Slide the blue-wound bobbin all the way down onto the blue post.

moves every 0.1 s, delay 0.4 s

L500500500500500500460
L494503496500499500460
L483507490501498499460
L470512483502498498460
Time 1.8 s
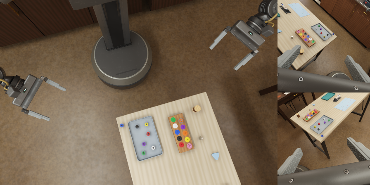C577 R422675279574558467460498408110e326651341 L577665320441556442424484563110e622650418

L461515477502497497460
L455518473502496496460
L454519472503495496472
L453519472503495496500
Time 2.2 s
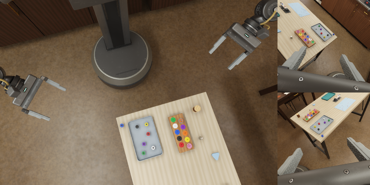C577 R422675279574558467460498408110e326651341 L571667317443557441422485561069e621652413

L453519473502496497500
L453519473502496497500
L453519473502496496500e475501454
L453519472502495496500e473497454
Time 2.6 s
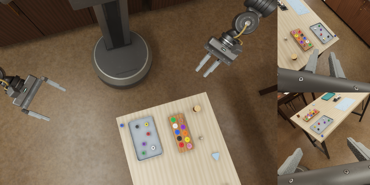C577 R422675279574558467460498408110e326651341 L553675306449562440418487556026e615658395

L454519472502495496500e468502455
L454520473503496497500e463507456
L454522473503496497500
L455524474502495496500
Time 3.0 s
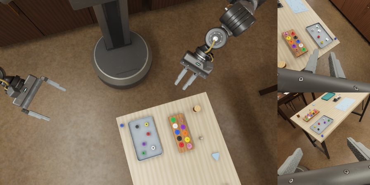C577 R422675279574558467460498408110e326651341 L534683295456566440415489551026e604660376

L456526474502495496500
L457529475502496496500
L459531476502496497500
L460533477502495497500
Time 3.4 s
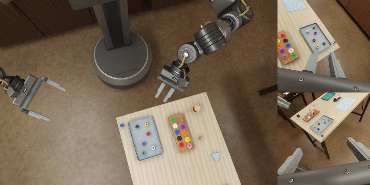C577 R422675279574558467460498408110e326651341 L518690286461570440412491546026e593662364

L461536477503495497500
L463538478503496496500
L464540479502496496500
L467541480502495497500
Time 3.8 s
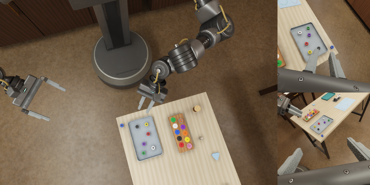C577 R422675279574558467460498408110e326651341 L499703275469574440408494540026e571667349

L471540482502495497500
L477535486502496497500
L483527489501497498500
L490518493
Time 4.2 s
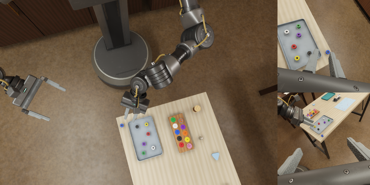C577 R422675279574558467460498408110e326651341 L484719266476578441406497534026e552671343

L496509497500499499500
hold
L501500500500500500500
L501500500
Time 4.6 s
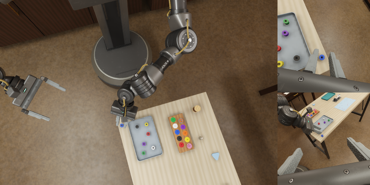C577 R422675279574558467460498408110e326651341 L476730262482579442405500530026e539673342

L501502500
L500508501
L501515501
L501520501
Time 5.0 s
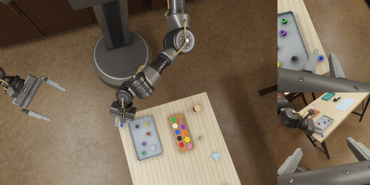C577 R422675279574558467460498408110e326651341 L476730262482580442405500530026e539673342

L501521500
L500519501
L500515501
L501511501
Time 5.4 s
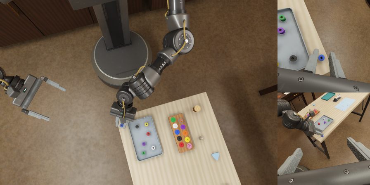C577 R422675279574558467460498408110e326651341 L476735262482580442405500530026e538675343

L501508500
hold
hold
hold
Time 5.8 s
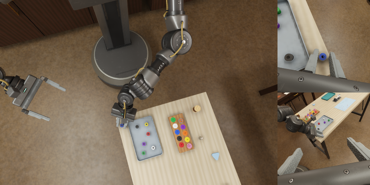C577 R422675279574558467460498408110e326651341 L476742262482580442405500530026e537678344

hold
L500500501
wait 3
L500500500500500500474
hold
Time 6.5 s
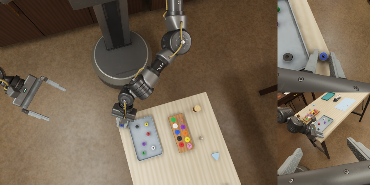C577 R422675279574558467460498408110e326651341 L477743262482580442405500530026e537678344

hold
hold
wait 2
L500495500
L500487500
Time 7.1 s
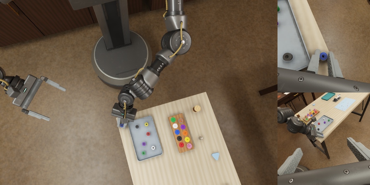C577 R422675279574558467460498408110e326651341 L476743262482580442405500530019e537678344

L502476500500499500500
L507466499500498500500
L518465498500496500500
L533472497500495500500
L546482496500494500500
L553490495500494501500
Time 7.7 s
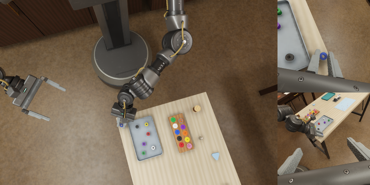C577 R422675279574558467460498408110e326651341 L477737262482579442404500529019e539675343

L555495495500494500500
L556497495500494500500e531500510
L555498495500494500500
L555500496500494500500
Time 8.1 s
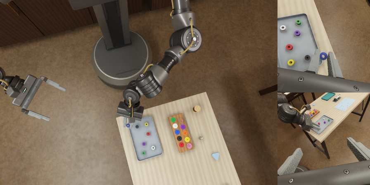C577 R422675279574558467460498408110e326651341 L490727261486579441403500523019e551672343

L555502495500494500500
L555504495500493500500
L551506495500493500500
L547507496500494500500
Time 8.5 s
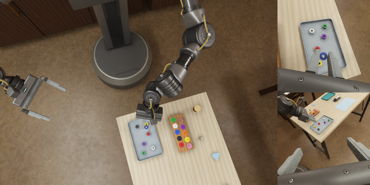C577 R422675279574558467460498408110e326651341 L512726258491579440401500514019e563671348

L539508497500495500500
L529506498500495500500
L519504499
hold
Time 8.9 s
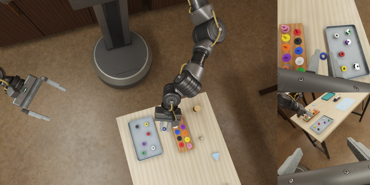C577 R422675279574558467460498408110e326651341 L533727256496579439400500506019e572670351

hold
L500500500
hold
L501501500
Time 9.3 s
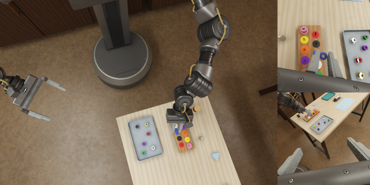C577 R422675279574558467460498408110e326651341 L544730255499580439400499500019e574670353

L504503498
L508505495
L508506495
L505506497500500499500
L502506499
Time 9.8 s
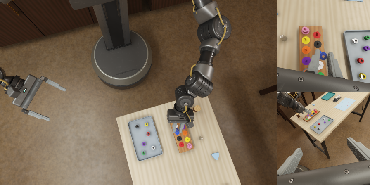C577 R422675279574558467460498408110e326651341 L544730255499580439400500500019e574670353

L500505500
L500505500
L500506500
L500507500
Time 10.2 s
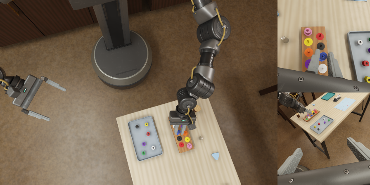C577 R422675279574558467460498408110e326651341 L547733253500580439400500500019e573671353

L500508501
L500509501
L500509500
L500507500
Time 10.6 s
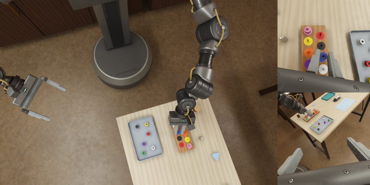C577 R422675279574558467460498408110e326651341 L547735253500580439400500500019e573672353

L500506500
hold
hold
hold
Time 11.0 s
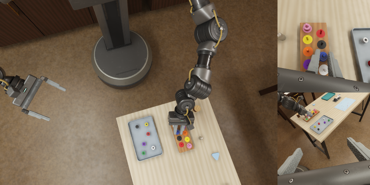C577 R422675279574558467460498408110e326651341 L547738253500580439400500500019e572673353

L501502500500500500510
L501502500500500500509
hold
hold
L500500500
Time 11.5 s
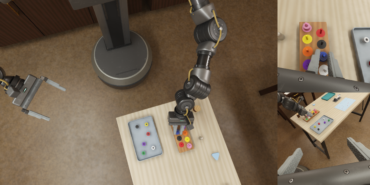C577 R422675279574558467460498408110e326651341 L547739253500579439400500500019e572674353

L500497500
L500492500
L501484500
L500478501
L500472503
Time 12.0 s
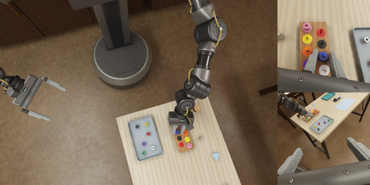C577 R422675279574558467460498408110e326651341 L547739253500579439400500500028e572674353

L499468505
L500467509
L500470513
L500476514
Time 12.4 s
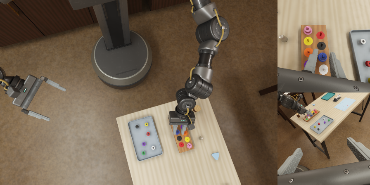C577 R422675279574558467460498408110e326651341 L547733254500579439400500500028e574670353

L501481511
L500489506
hold
L500500500
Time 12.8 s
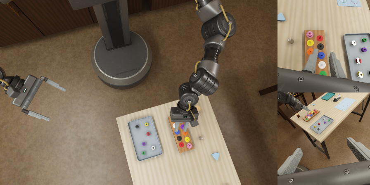C577 R422675279574558467460498408110e326651341 L547720258500579439400500500028e579666354

hold
hold
hold
hold
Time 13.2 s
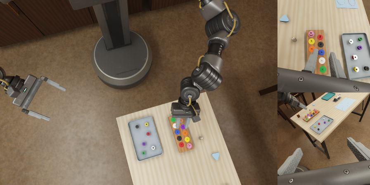C577 R422675279574558467460498408110e326651341 L547717260500579439400500500028e581665355

hold
hold
hold
hold
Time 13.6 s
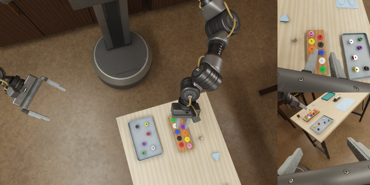C577 R422675279574558467460498408110e326651341 L547717260500579439400500500028e581665354

hold
hold
hold
hold
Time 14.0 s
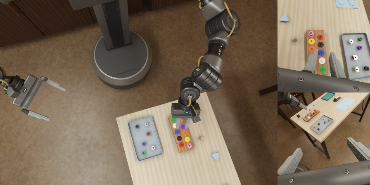C577 R422675279574558467460498408110e326651341 L547717260500579439400500500028e581665354

done
